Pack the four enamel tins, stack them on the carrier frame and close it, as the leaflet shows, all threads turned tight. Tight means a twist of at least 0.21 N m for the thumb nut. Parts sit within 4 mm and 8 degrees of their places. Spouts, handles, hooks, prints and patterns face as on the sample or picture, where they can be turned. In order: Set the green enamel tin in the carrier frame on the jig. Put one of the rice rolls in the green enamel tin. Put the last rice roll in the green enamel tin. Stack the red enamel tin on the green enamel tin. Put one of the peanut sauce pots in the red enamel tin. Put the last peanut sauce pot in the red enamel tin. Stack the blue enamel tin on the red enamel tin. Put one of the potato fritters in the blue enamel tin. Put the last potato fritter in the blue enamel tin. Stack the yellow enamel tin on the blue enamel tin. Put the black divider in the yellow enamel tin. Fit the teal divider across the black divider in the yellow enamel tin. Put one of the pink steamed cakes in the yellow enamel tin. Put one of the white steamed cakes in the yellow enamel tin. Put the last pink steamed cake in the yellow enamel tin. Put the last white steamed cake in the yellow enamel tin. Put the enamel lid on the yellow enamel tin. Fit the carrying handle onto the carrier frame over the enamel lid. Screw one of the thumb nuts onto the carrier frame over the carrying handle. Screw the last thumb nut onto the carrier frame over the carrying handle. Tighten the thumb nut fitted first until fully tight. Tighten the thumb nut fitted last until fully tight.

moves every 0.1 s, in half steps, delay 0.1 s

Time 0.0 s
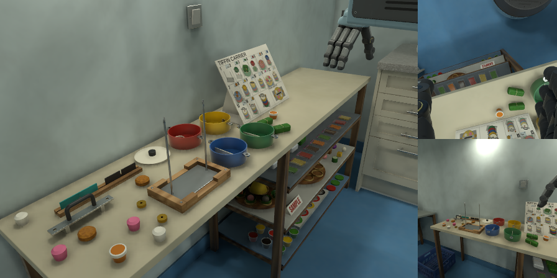C526 R620568535500600501413500451152t500408676i530590678m500590678r470590678e628392491

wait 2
R500498500
Re501500495
hold
Re501504490
Re502504487
Re502508485
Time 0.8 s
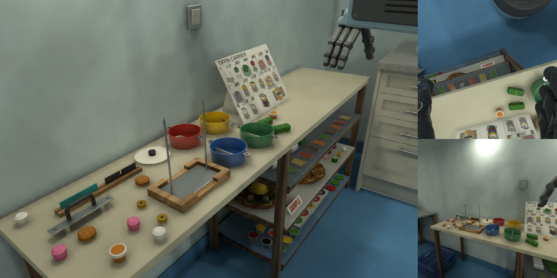C526 R620567535500600501413500451152t500408676i530590678m500590678r470590678e628392490

Re502506485
Re503506482
Re503508482
Re504510479
Re504510476
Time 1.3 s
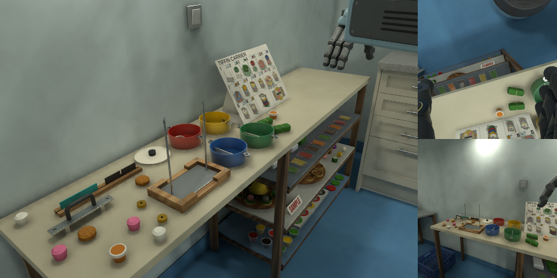C526 R620568535500600501413500451152t500408676i530590678m500590678r470590678e628394486

R500498500e503512475
Re502512473
Re504514472
Re504516472
Re503518470
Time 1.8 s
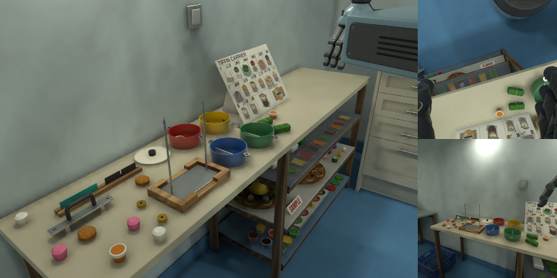C526 R620567535500600501413500451152t500408676i530590678m500590678r470590678e629397480

Re503518470
R498498501e503518470
Re501518471
Re501520471
Re501522471
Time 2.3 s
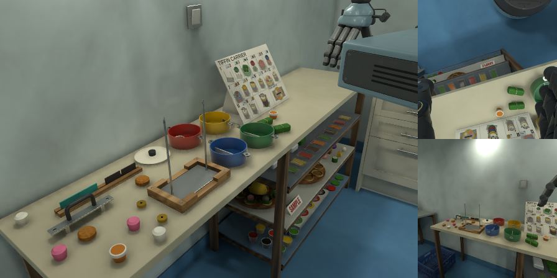C526 R620567535500600501413500451152t500408676i530590678m500590678r470590678e630402472

Re500522469
Re500524469
Re500524469
Re500524469
Re498524471
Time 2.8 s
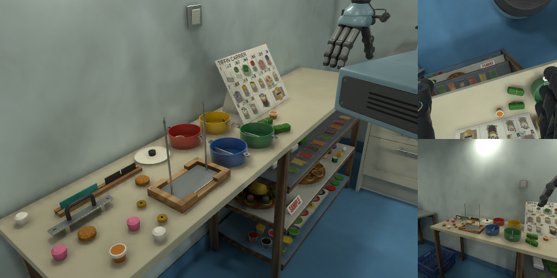C526 R620567535500600501413500451152t500408676i530590678m500590678r470590678e630408464

Re499526472
Re499526472
Re498528473
Re497528472
Re497530472
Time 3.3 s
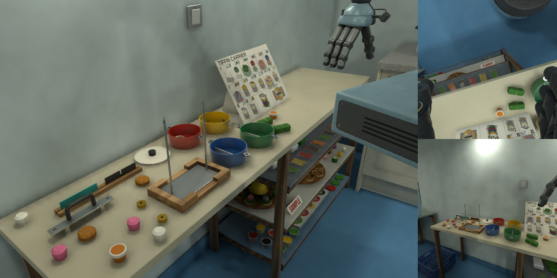C526 R621567535500600501413501451152t500408676i530590678m500590678r470590678e629414456

Re497530472
R500500500e495530473
Re496530474
Re496530474
Re497530476
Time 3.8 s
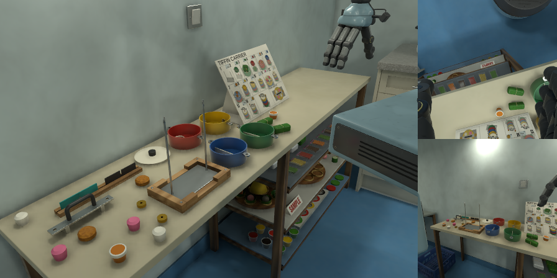C526 R620567535500600501413501451152t500408676i530590678m500590678r470590678e628421449

Re496528479
R500502500e497524483
Re499520487
Re498518489
Re498516489
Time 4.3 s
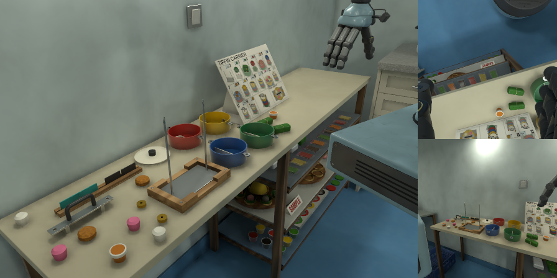C526 R620568535500600501413501451152t500408676i530590678m500590678r470590678e628428443

hold
Re499512494
hold
hold
hold
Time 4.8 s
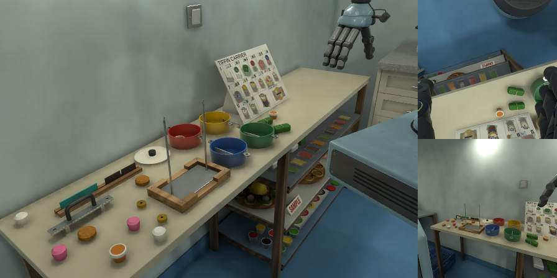C526 R620568535500600501413500451152t500408676i530590678m500590678r470590678e627431441

hold
hold
R502502499
R505500497 B501500502
R509500495500502500500 B503500505
R512500493 B505500508
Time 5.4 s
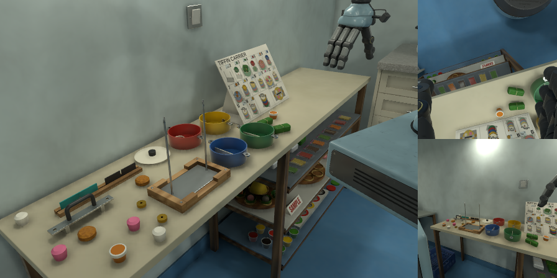C526 R621568535500600501413500451152t500408676i530590678m500590678r470590678e627431441

R515502491500502500500 B506500510
R520500488500502500500 B507500513
R527498486500504500500 B508500515
R533500485500504500500 B510500517
R541502482500506500500 B511500518
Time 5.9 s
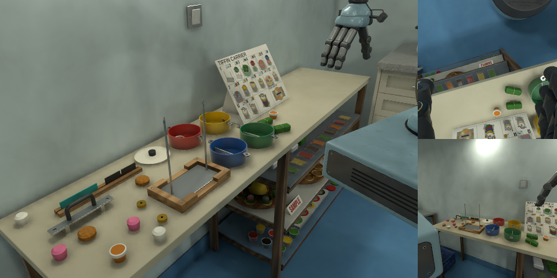C526 R618567534500600501414500449152t500408676i530590678m500590678r470590678e624430442

R547502481500506500500 B512500520
R550498479500508500500 B512500521
R552498478500508500500 B513500523
R555500478500508500500 B514500524
R559502478500508500500 B515500525
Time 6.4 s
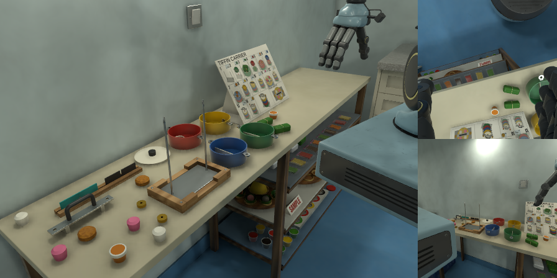C526 R616567534500600501414500448152t500408676i530590678m500590678r470590678e619429442

R564500478499508498500 B515500525
R565500477499510498500 B515500525
R565500477500510500500 B515500525
R565500477500510500500 B514500525
R564500478500508500500 B514500525
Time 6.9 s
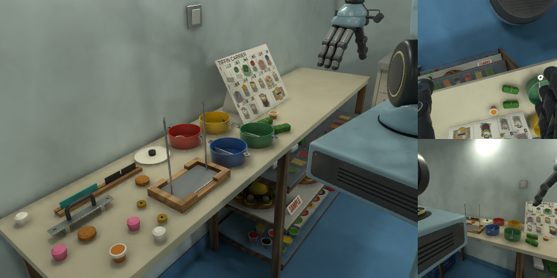C526 R615568535499600501415500448152t500408676i530590678m500590678r470590678e613427443

R562500479499510498500 B514500524
R563500480499510498500 B513500522
R560500482500510500500 B512500521
R559498481500508500500 B511500519
R553498484500508500500 B511500518
